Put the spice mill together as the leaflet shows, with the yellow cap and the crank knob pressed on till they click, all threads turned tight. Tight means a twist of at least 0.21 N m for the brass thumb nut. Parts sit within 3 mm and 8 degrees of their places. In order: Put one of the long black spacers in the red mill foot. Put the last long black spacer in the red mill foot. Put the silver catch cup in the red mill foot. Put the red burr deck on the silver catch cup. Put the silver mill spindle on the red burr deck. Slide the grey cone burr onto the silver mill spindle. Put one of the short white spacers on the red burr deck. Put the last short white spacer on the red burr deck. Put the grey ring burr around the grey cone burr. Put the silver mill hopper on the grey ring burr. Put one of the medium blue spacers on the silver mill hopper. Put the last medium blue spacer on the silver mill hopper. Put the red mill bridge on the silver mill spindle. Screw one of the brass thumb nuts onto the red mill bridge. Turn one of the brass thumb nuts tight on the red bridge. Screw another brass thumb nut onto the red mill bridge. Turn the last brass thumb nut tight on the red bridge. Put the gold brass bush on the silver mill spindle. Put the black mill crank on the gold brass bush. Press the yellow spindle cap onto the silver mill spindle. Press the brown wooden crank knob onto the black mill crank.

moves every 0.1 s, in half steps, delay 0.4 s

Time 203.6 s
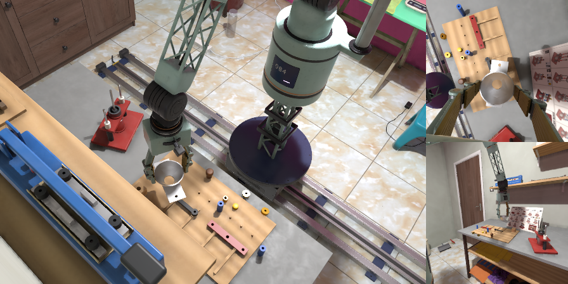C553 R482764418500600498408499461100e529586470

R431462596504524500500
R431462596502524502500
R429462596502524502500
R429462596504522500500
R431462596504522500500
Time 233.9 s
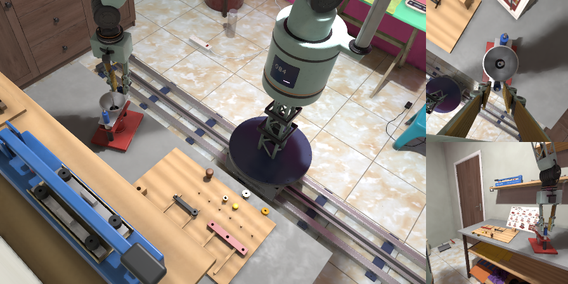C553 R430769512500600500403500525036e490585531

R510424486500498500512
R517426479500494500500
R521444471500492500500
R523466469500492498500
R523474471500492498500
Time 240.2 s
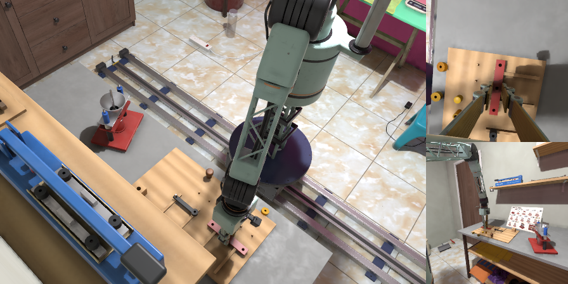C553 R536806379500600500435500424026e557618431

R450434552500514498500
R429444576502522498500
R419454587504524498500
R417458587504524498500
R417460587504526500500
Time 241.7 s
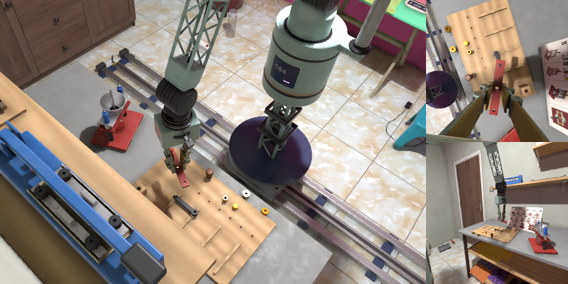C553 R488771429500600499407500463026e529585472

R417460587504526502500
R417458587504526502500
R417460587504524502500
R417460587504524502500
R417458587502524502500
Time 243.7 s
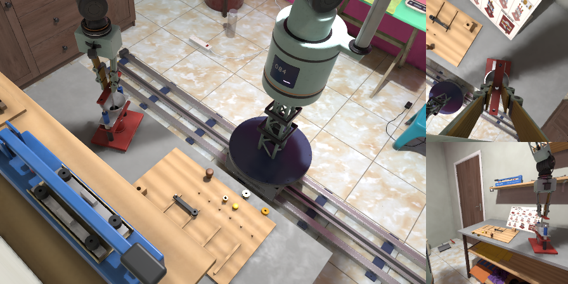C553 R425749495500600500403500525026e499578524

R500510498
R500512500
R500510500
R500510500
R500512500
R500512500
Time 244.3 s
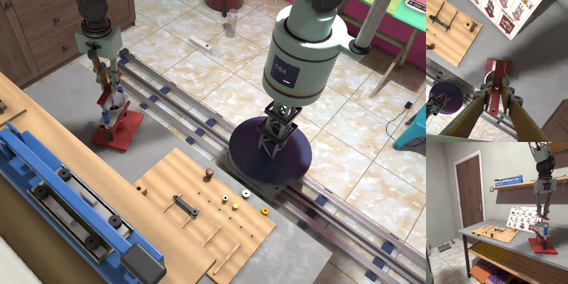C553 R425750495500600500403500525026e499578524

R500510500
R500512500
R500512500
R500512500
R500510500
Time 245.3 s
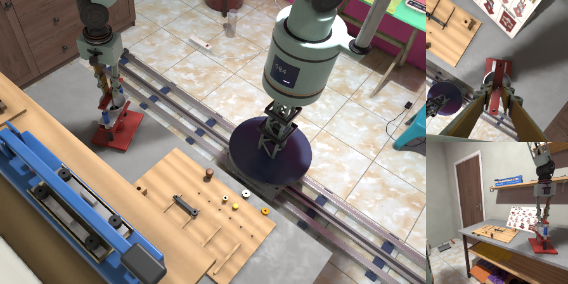C553 R425757495500600500403500525026e496582523

R500512500
R500510500
hold
hold
R500500500
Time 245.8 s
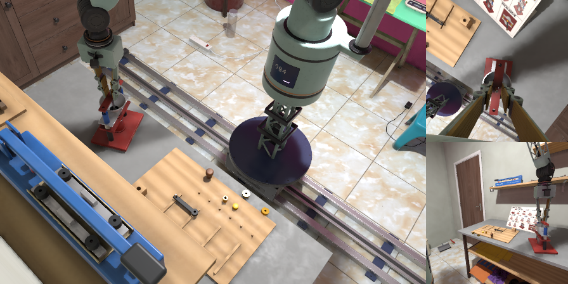C553 R425760495500600500403500525026e495584522

hold
R500502500
R500508500
R500516500
R500518500
R502514500500500500514
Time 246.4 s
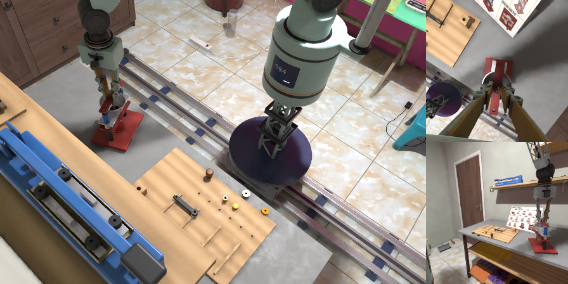C553 R425761495500600500403500525026e494585522

hold
R500502500
hold
hold
hold
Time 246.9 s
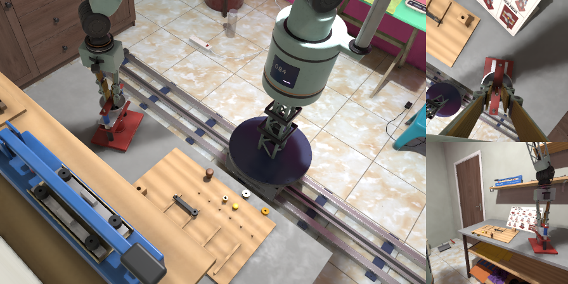C553 R425765495500600500403500525026e492587521

R500498500
R500486500
R500470500
R502444500
R504426498500498500512
R512428494500492500500
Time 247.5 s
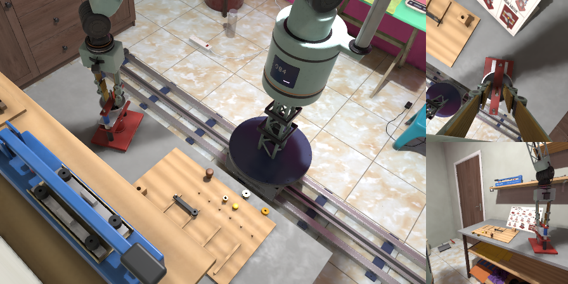C553 R425765495500600500403500525040e492587521

R520444489500486500500
R527472485500482498500
R529492483502482498500
R529500483502484498500
R529500483500488498500
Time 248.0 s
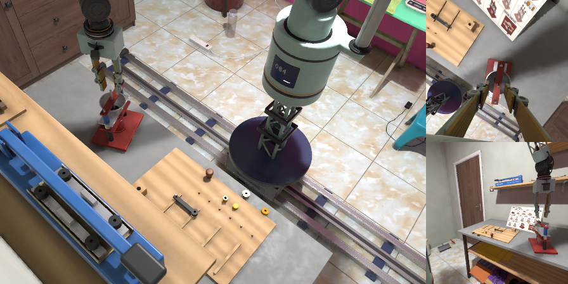C553 R427749494499600500402499522051e500577524

R529502485500490498500
R531506483500488498500
R547514472500480498500
R563520464500468500500
R582530453500454500500
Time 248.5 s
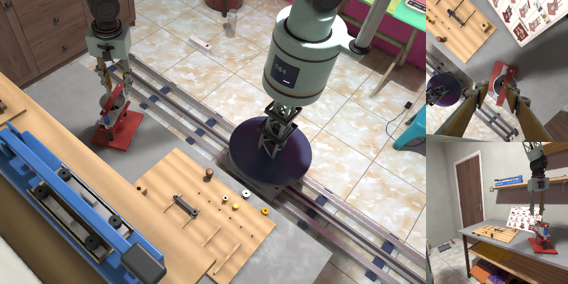C553 R435746490499600500400499508052e505573521

R594536447500444500500
R598536443498440498500
R598536443498440498500
R598538445500438498500
R600538444500438498500
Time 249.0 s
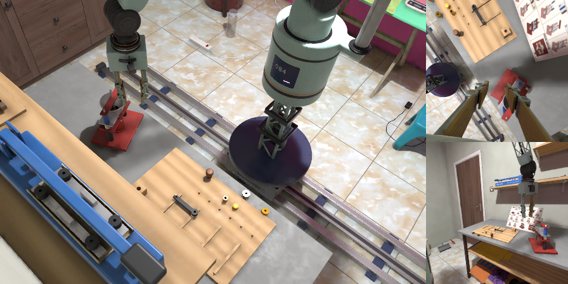C553 R451752481499600501403499478052e511571514

R600538444498438496500
R600538446498440496500
R598538445498440496500
R600538444498438496500
R598538443498438498500
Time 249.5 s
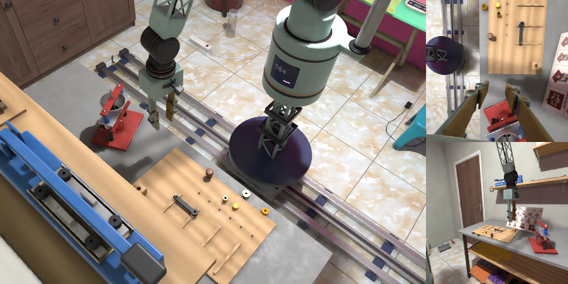C553 R478762466498600501431499428052e520572499

R600538444498440498500
R598538443498440496500
R598540445498440496500
R598538443498438496500
R600536444498438498500
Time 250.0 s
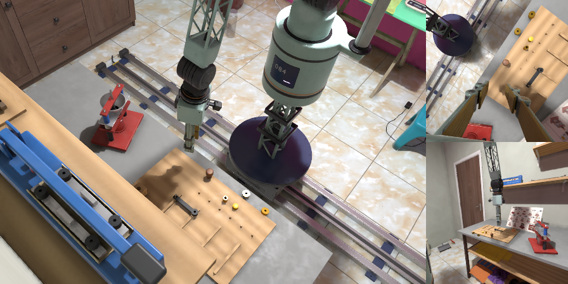C553 R505773451498600501482500402052e530576481

R600538444498440498500
R600540444498440496500
R596542445498440496500
R588544449498444498500
R565548462498462498500
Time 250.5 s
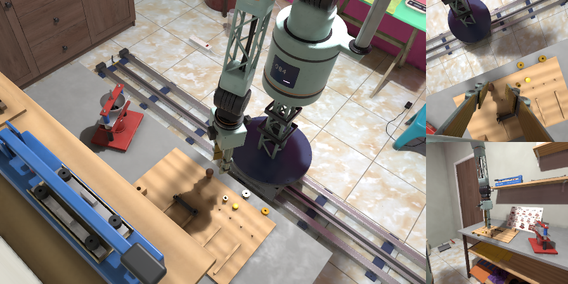C553 R531783436499600501538501408052e545583462

R541550475498480498500
R518542487
R508526494
R502514500
R500508500
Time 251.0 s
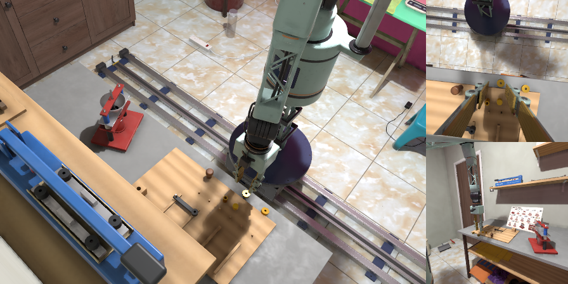C553 R553795424499600501576501435052e562593444

hold
hold
hold
R500506500
R500516498
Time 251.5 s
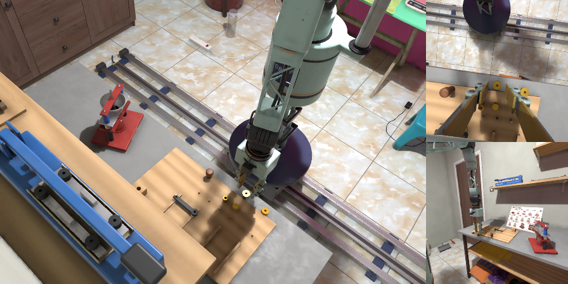C553 R555801423500600500576500435052e562599440

R500528498
R500534500
R500530500
R500520498
hold
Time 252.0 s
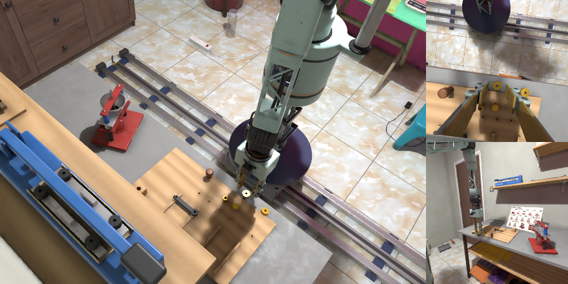C553 R555803423500600500576500435052e561601439

R500502500
hold
R500500500500500500467
hold
hold
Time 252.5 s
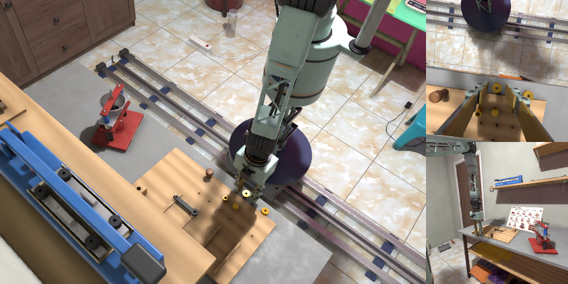C553 R555808423500600500576500435052e560607436

hold
hold
hold
hold
hold
R500488500
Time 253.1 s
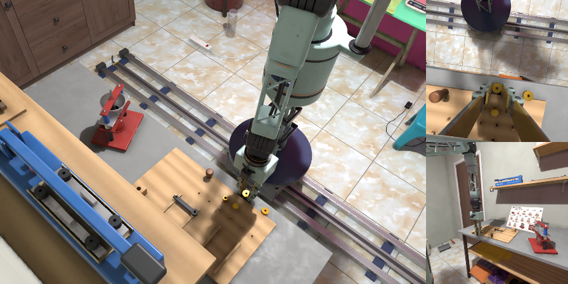C553 R555808423500600500576500435027e560606436

R496472502
R482448509500502500500
R463434517500508500500
R435434530502518498500
R409444539502526498500
R392454542502530498500
R390456546502532500500
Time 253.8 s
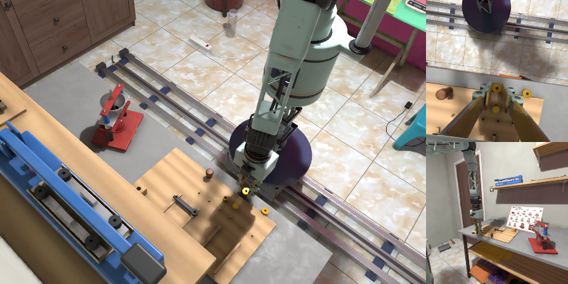C553 R553803423499600500576500435027e560601439

R390458546502532502500
R390460548502532504500
R390458548502532504500
R390458548502530504500
R390460548502530502500
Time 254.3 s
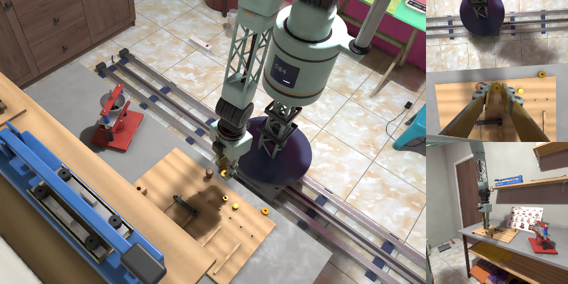C553 R530787433502600499559499419027e544588458

R388460546502532502500
R390458546504532502500
R390458546504530504500
R390460546502530504500
R390460546502532504500
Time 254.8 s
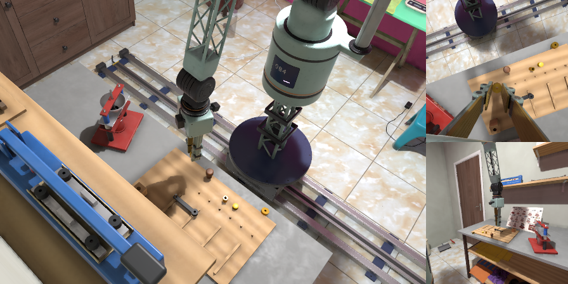C553 R501776445501600499533498406027e528581477

R390458546502532504500
R390458546502530504500
R390458546502530504500
R390460546502532502500
R392460546502532502500
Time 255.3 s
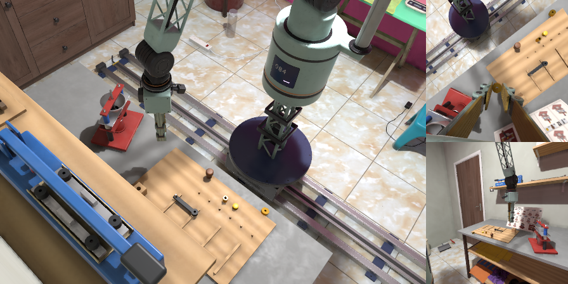C553 R472765458502600499504499400027e516578494

R392462544502530504500
R396466542502528504500
R407478539502526504500
R431506530502516504500
R459532517502508504500
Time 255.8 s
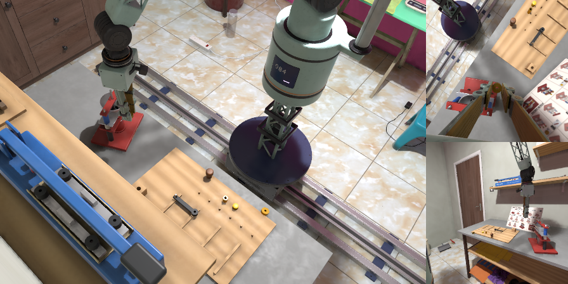C553 R443754470502600499475500403027e507578508

R480536507
R494526502
R502512498
R502508498
hold
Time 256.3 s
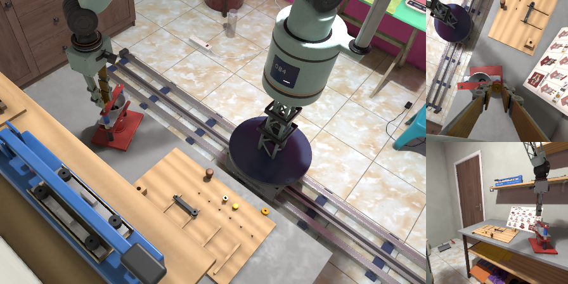C553 R421753479502600500457501410027e496586514

hold
hold
hold
R500504500
R502510500
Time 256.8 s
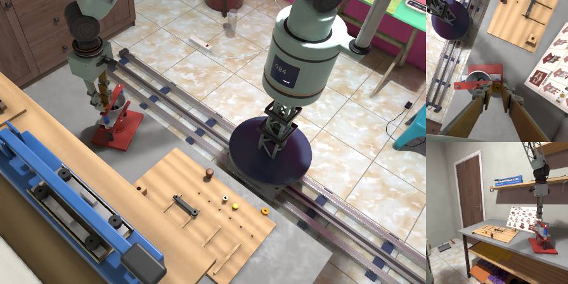C553 R421755479500600500457500410027e496587514

R502512498
R500512498
R500510500
R500512500
R500512500
R500510500
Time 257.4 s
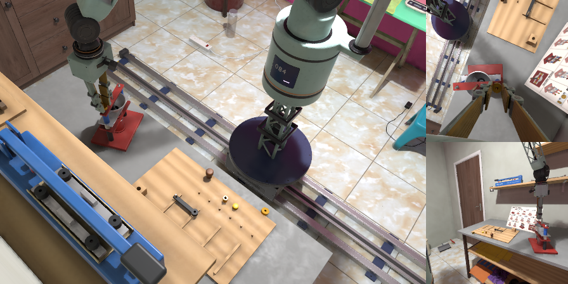C553 R421757479500600500457500409027e495588513

hold
R500500500
hold
hold
hold
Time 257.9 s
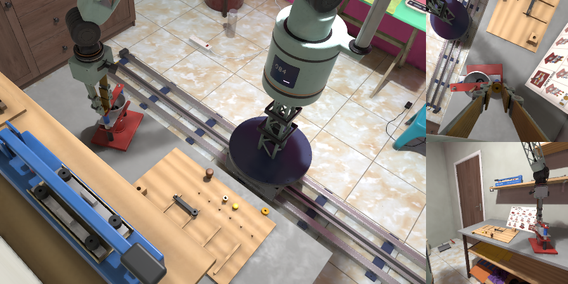C553 R421760478500600500458500409027e494589513

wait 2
R502500502500534500500
R502500502500568500500
R502500502500580500500
R502500502500580500500
R502500502500582500500
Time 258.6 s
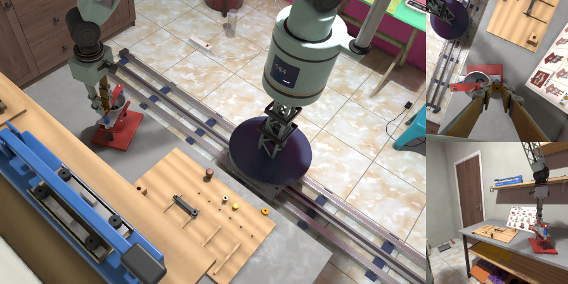C553 R421760478500600500455500411027e494589513

R502500502500582500500
R502500502500582500500
R502500502500582500500
R502498502500582500500
R502498502500582500500
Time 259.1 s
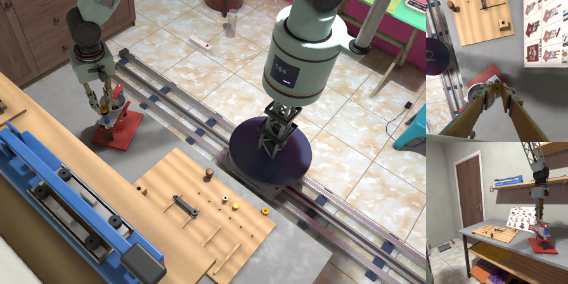C553 R421760478500600500409500458027e494589513

R502498502500582500500
R502498502500582500500
R502498502500582500500
R502498502500582498500
R502498502500582498500
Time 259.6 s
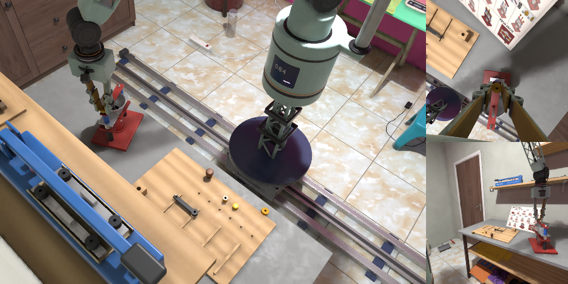C553 R421760478500600500408500540027e494589513

R502498502500582500500
R502498502500582500500
R502498502500580498500
R500498502500580498500
R502498502500582500500
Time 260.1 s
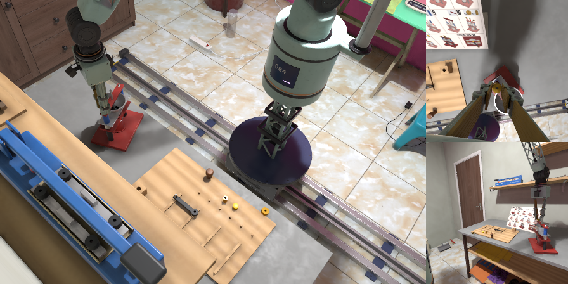C553 R421760478500600500454500589027e494589513

R502498502500584500500
R502498502500582498500
R500498502500582498500
R502498502500582500500
R502498502500582500500
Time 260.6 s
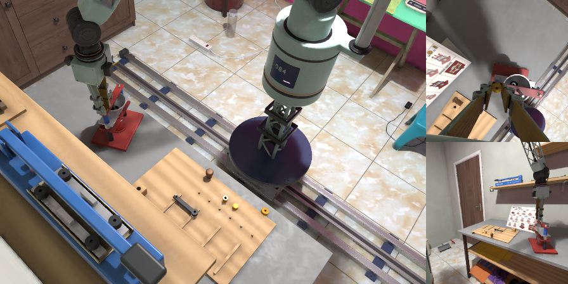C553 R421760478500600500528500596027e494589513

R502498502500582500500
R502498502500580498500
R502498502500582498500
R502498502500582500500
R502498502502582500500
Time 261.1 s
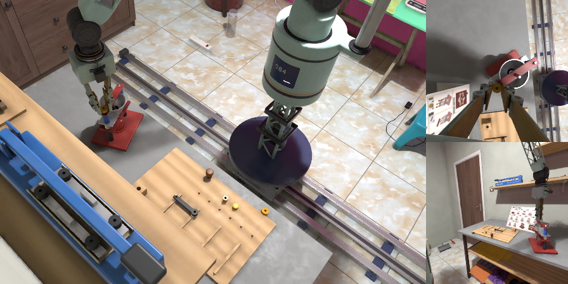C553 R421760478500600500590500543027e494589513

R502498502500582498500
R502498502500582500500
R502498502500582500500
R502498502502572498511
R502498502500540498500
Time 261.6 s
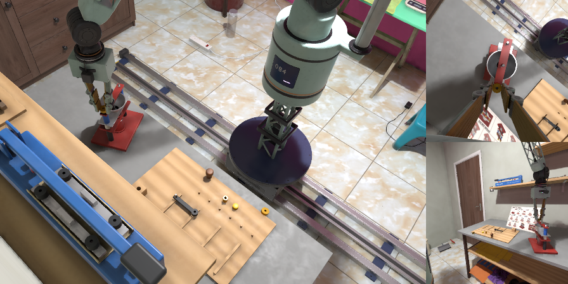C553 R421760478500600500597500476027e494589513

R502498502500512500500
R500498502500502500500
hold
hold
R500500500500490500500
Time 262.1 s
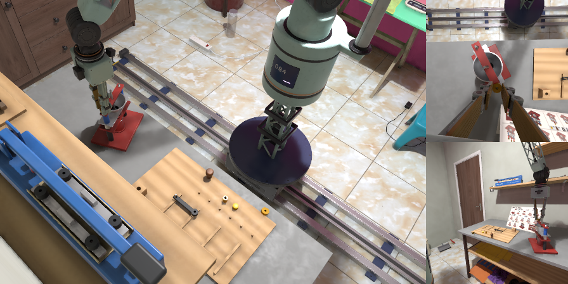C553 R421760479500600500564500423029e494589513

R500500500500460500500
R500500500500432500500
R500500500500420500500
R500500500500420500500
R500500500500420500500
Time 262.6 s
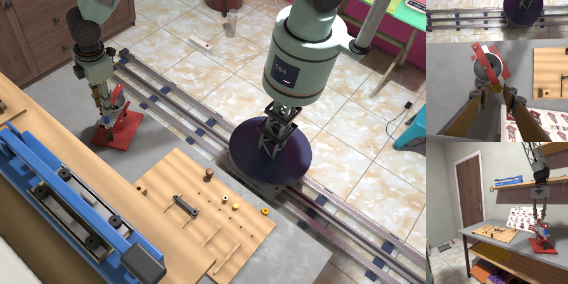C553 R421760479500600500565500424038e494589513

R500500500500420500500
R500500500500420500500
R500500500500420500500
R500500500500420500500
R500500500500420500500
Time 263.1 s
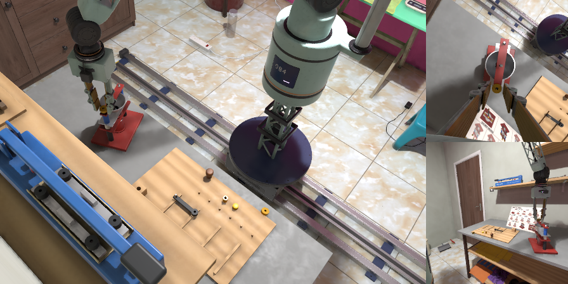C553 R421760479500600500599500484038e494589513

R500500500500420500500
R500500500500420500500
R500500500500420500500
R500500500500420500500
R500500500500420500500
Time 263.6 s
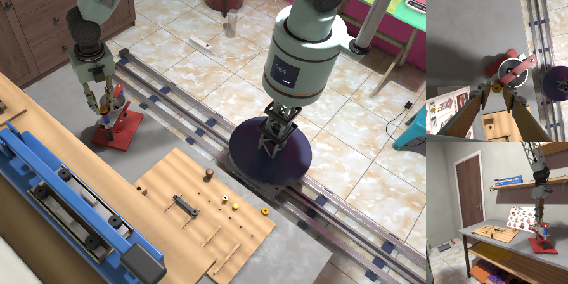C553 R421760479500600500583500556038e494589513

R500500500500420500500
R500500500500420500500
R500500500500420500500
R500500500500420500500
R500500500500420500500
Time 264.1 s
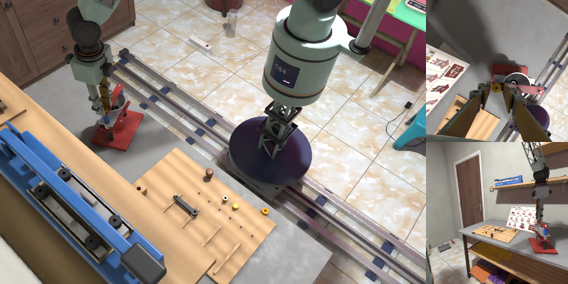C553 R421760479500600500521500598038e494589513

R500500500500422500500
R500500500500422500500
R500500500500420500500
R500500500500420500500
R500500500500420500500
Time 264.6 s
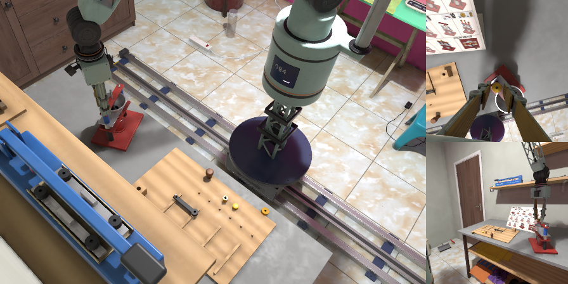C553 R421760479500600500448500586038e494589513

R500500500500420500500
R500500500500420500500
R500500500500420500500
R500500500500420500500
R500500500500420500500
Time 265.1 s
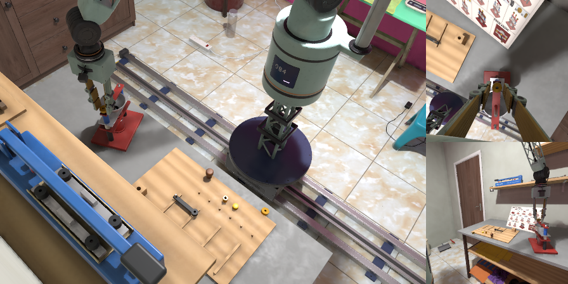C553 R421760479500600500404500527038e494589513

R500500500500420500500
R500500500500420500500
R500500500500422500500
R500500500500422500500
R500500500500420500500
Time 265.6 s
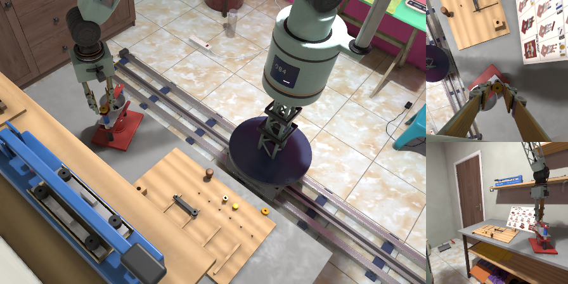C553 R421760479500600500411500454038e494589513

R500500500500422500479
R500500500500446500500
R500502502
hold
hold
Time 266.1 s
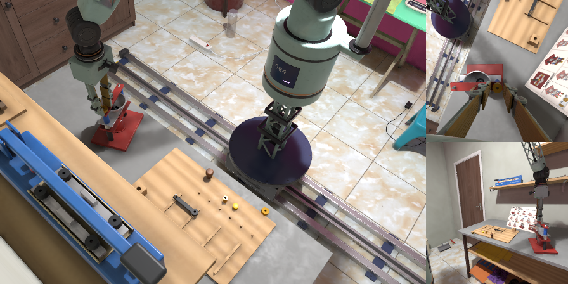C553 R421760479500600500467500406038e494589513

hold
hold
R502502502500534500500
R500502502500568500500
R500502502500582500500
R500502504500582500500
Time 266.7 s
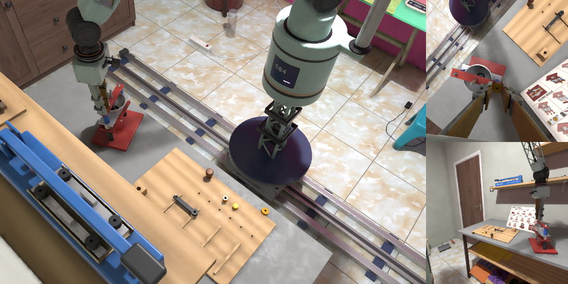C553 R421760478500600500491500400027e494589513

R500502504500582500500
R500502502500584500500
R502502502500584500500
R502502502500582500500
R500502504500582500500
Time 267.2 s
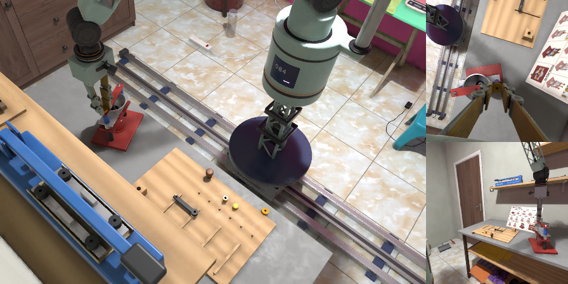C553 R421760478500600500441500419027e494589513

R500502504500582500500
R502500504500584500500
R502500504500584500500
R502500504500582500500
R502500504500582498500
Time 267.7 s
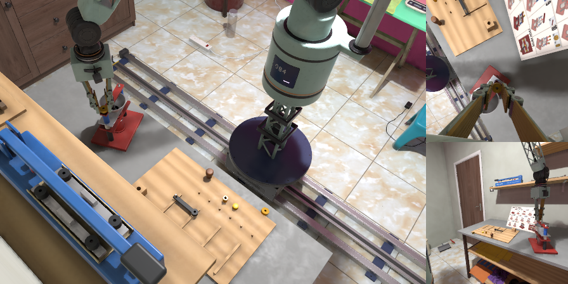C553 R421760478500600500402500482027e494589513

R502500502502582498500
R502500502502582498500
R502500502500584500500
R502500504500584500500
R502500504500582500500
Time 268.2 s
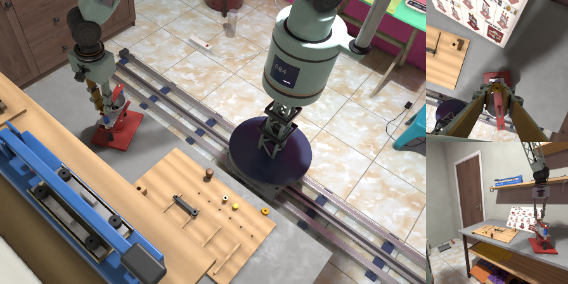C553 R421760478500600499416500554027e494589513

R502500502500582498500
R502500502500582498500
R502500502500584498500
R502500502500584500500
R502500502500582500500
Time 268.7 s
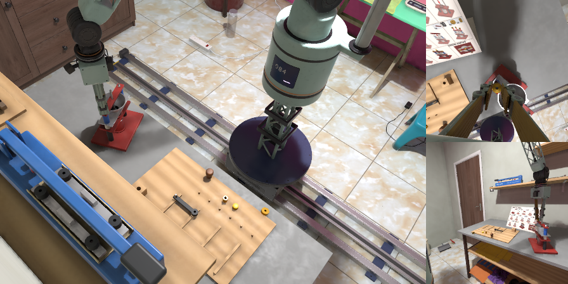C553 R421760478499600500476500597027e494589513

R502500502500582498500
R502500502500584498500
R502500502500582500500
R502500502500582500500
R502500502500582498500
